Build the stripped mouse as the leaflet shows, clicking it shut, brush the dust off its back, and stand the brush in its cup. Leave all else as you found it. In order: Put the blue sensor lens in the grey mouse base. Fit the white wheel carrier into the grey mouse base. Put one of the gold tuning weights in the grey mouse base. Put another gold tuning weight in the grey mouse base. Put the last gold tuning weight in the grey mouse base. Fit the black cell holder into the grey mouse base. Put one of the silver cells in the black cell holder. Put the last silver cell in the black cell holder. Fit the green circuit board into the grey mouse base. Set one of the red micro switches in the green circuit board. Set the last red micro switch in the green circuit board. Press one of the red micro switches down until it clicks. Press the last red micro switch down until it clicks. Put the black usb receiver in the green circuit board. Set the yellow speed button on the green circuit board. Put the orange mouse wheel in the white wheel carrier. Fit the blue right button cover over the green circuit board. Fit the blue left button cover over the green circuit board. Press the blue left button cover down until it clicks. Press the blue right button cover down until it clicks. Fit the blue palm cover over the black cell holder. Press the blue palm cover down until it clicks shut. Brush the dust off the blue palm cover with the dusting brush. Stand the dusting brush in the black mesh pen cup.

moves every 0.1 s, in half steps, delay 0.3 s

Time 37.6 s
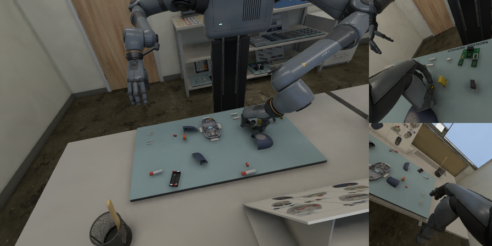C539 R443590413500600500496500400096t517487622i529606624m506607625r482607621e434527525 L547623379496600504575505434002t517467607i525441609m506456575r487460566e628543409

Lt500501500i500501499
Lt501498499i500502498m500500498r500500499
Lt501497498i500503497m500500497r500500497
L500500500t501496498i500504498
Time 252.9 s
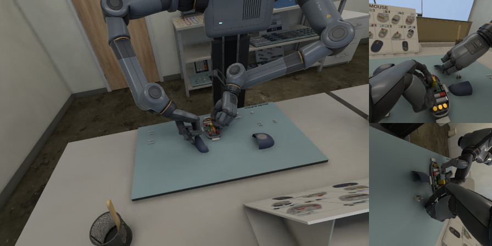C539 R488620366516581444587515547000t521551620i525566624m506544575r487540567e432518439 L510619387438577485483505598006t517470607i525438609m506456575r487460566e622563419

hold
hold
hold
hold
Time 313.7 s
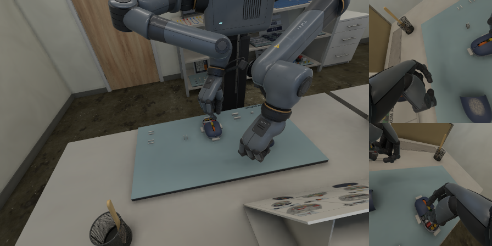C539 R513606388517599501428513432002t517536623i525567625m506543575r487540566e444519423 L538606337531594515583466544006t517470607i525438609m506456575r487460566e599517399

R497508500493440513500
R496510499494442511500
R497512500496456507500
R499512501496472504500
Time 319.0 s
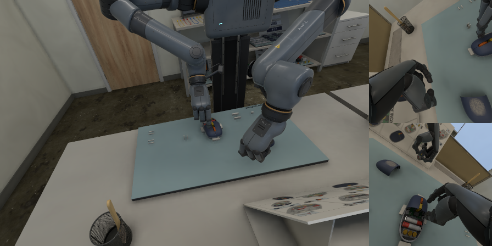C539 R502611386500600500495500400007t517536624i526577626m506543575r487540566e434511435 L538606337531594515583466544006t517470607i525438609m506456575r487460566e600517399

Ri500498499
R496488499 Lt500506500i500494500
R487464496 Lt500511501i501489500
R476440490 L503500508499506501500t500515503i501484502
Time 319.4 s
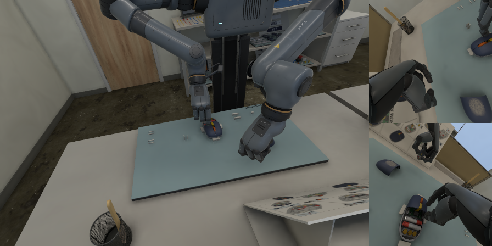C539 R502611386500600500495500400003t517536624i525568625m506543575r487540566e434510435 L538606337531594515583466544006t517470607i525438609m506456575r487460566e599517399

R463424483501498499500 L510500521500516503500t500518509i501482509
R452416478 L516502530499528504500t500517513i501482515
R448416476 L517504534497542509500t500516512e542494500
R455430480501500501500 L514504534499552510500
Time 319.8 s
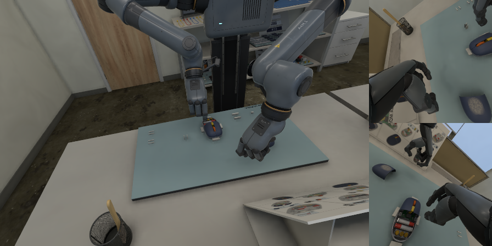C539 R498602384500600500495500400002t517536624i525566624m506543575r487540566e432506440 L538606339531594514585467541024t517482609i527425610m506456575r487460566e600517399

R465450485 L514504531499556510500t500505503i500497502
R477470489 L514508528501558510500
R487484493 L514508525503560511500
R494494497 L514508525503562511500e513526504
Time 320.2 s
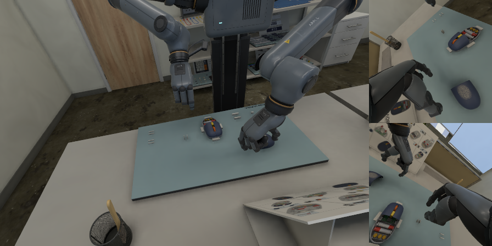C539 R488586380500600501496501400002t517536624i525566624m506543575r487540566e428497454 L541607345528596502595472512050t517500623i528410624m506456575r487460566e609516399

R499498499 L514508525503562511500e507524504
L514508525504562510500e496526501
L513510524507564510500e486528503
R500500500 L511510523507564510500e475526500
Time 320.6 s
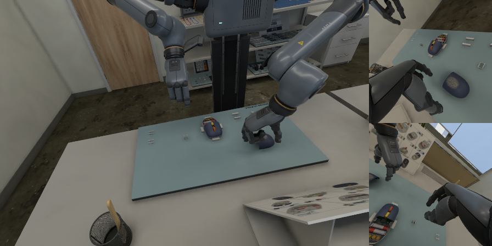C539 R486583378500600502496502400002t517536624i525566624m506543575r487540566e427496458 L544609351519598493593480469052t517500624i528407625m506456575r487460566e614522400

L513512521507564507500
L511512520509564506500
L511514520509564506500
L510514518510562504500
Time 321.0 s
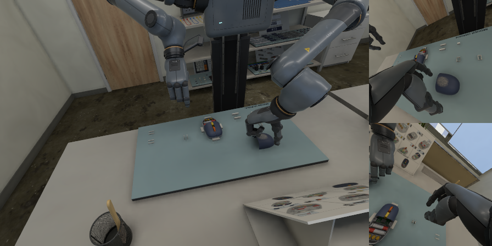C539 R486583378500600502496502400002t517536624i525566624m506543575r487540566e427496457 L546611356507599491569488429052t517500624i528407625m506456575r487460566e612527401

L510518518511560503500
L507520516509552503500
L506522511506536500500
L503518506501520499500
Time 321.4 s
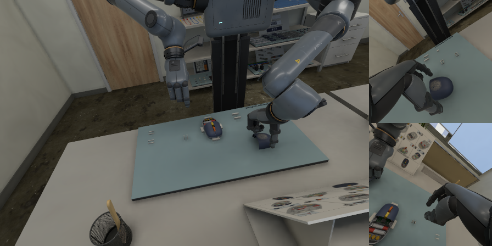C539 R486583378500600502496502400002t517536624i525566624m506543575r487540566e427496457 L548614360500600496530496405052t517500624i528407625m506456575r487460566e603533401

L500512503
L500506500500502500500
L501504499
hold
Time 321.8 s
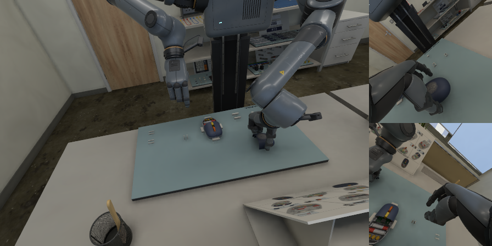C539 R486583378500600502496502400002t517536624i525566624m506543575r487540566e427496457 L549618362499600500507500400052t517500624i528407625m506456575r487460566e594537403

hold
hold
Lt500501500i500499500m500500501
Lt500503500i500496500m500499512
Lt500508500i501491500m500488533
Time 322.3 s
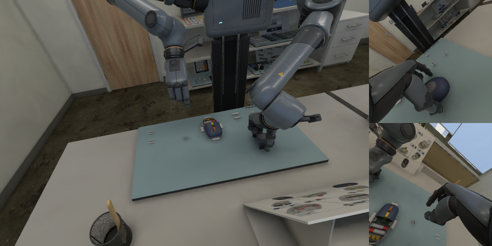C539 R486583378500600502496502400002t517536624i525566624m506543575r487540566e427496457 L549619362499600500506500400052t517500624i528407625m506456575r487460566e592537403

Lt500511499i501491499m500458546
Lt500509498i501491498m500445538
Lm500448519
Lm500461510
Lm500475499
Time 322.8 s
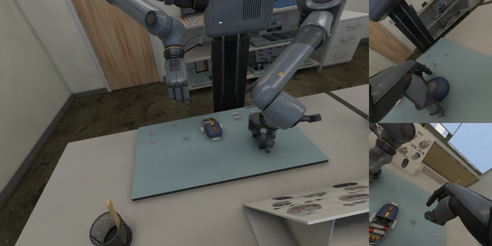C539 R486583378500600502496502400002t517536624i525566624m506543575r487540566e427496457 L549619362499600500506500400068t517508623i529399625m506447605r487460566e592537403

Lm500492499
Lm500497500
Lm500502500
hold
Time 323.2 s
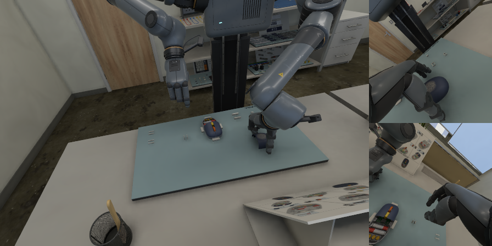C539 R486583378500600502496502400002t517536624i525566624m506543575r487540566e427496457 L549619362499600500507501400096t516512622i529394623m506395625r487460566e592537404

Lm500501500
hold
hold
hold
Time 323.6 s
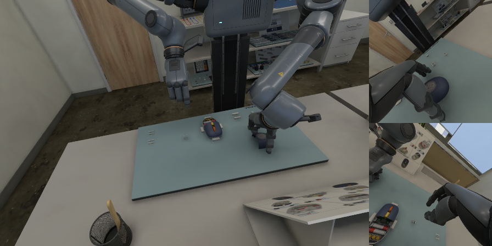C539 R486583378500600502496502400002t517536624i525566624m506543575r487540566e427496457 L549619362499600500506500400096t516512622i529394623m506393624r487460566e592537403

hold
hold
hold
hold
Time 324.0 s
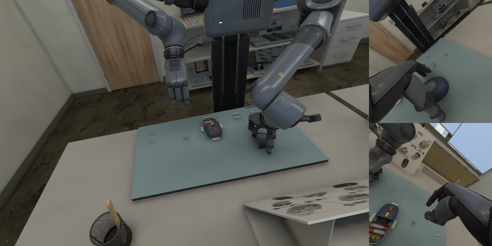C539 R486583378500600502496502400002t517536624i525566624m506543575r487540566e427496457 L549619362499600500506500400096t516513622i529394623m506393624r487460566e592537403

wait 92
Re499510507 L499504504500502500500t500490502i499507501m500504500e508508497
L497508506t500488502i499509501m500509500
L499506504i499508501m500512500
Li499506500m500505500
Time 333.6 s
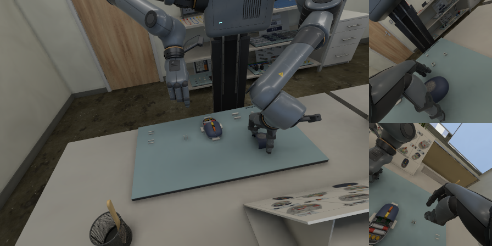C539 R486583378500600502496502400002t517536624i525566624m506543575r487540566e427496457 L549619362499600500506500400096t516512622i529394623m506393624r487460566e592537403

Lm500505500
Lt500493501i500505501
Lt501500500i500501500
Lt500501500
hold
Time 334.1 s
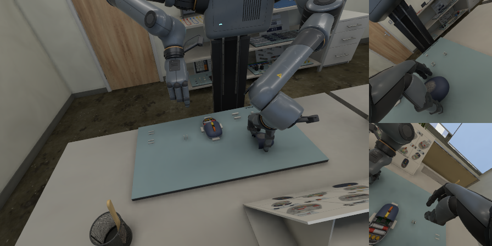C539 R486583378500600502496502400002t517536624i525566624m506543575r487540566e427497458 L549620363499600500506500400080t517501624i528406625m506403624r487460566e594539403

L500502500i500499500
L501502499500502497500
hold
hold
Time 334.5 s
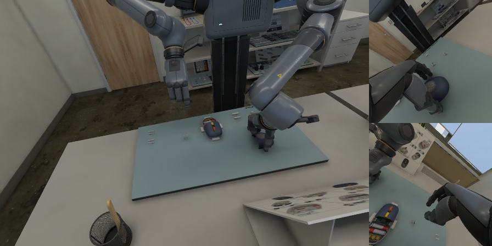C539 R486583378500600502496502400002t517536624i525566624m506543575r487540566e427497458 L549620363499600500506500400077t517500624i528407625m506406624r487460566e594539403

hold
hold
Lt500497500i500505500m500505500
hold
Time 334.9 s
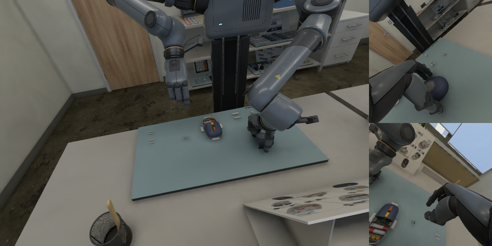C539 R486583378500600502496502400002t517536624i525566624m506543575r487540566e427497458 L549620363500600500505500400078t517500624i528406625m506406624r487460566e592539404

Lt500497500m500505500
Lt500497500i500504500m500505500
L500500500t500497500i500505500m500505500
Lt500497500m500505500
Lt500497500i500505500m500505500
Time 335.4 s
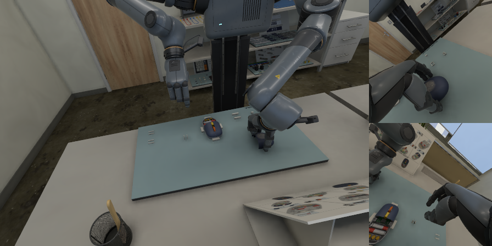C539 R486583378500600502496502400002t517536624i525566624m506543575r487540566e427497458 L549620363500600500505500400070t517497624i527411625m506411624r487460566e592539404

Lt500497500i500505500m500505500
Lt500501500i500505500m500501500
Li500501500m500499500
Lt500495500i500501500m500502500
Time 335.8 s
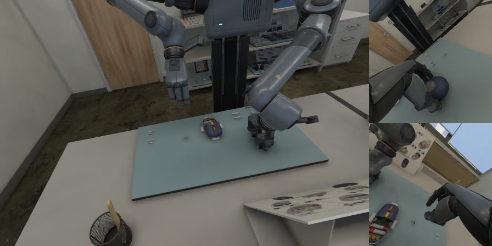C539 R486583378500600502496502400002t517536624i525566624m506543575r487540566e427497458 L549620363500600500505500400061t517494624i527416625m506416625r487460566e592539404

Lt500489500i500503500m500505499r500500497
Lt501485500i500505500m500507499
Lt501487500i500506500r500500497
L500498500t501487499i499507499m500508499r500500497
L500492500r500500497
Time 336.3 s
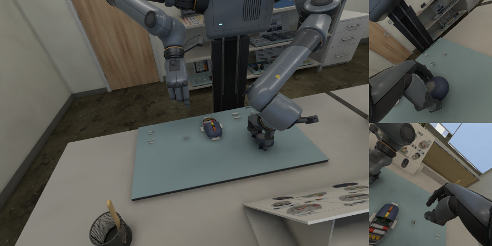C539 R486583378500600502496502400002t517536624i525566624m506543575r487540566e427497458 L549620363500600500505500400059t517493624i527418625m506418624r487460565e592539404

L499486501500498500500
L497478503500496500500r500500497
L489472509500486500500
L476468516501472501500
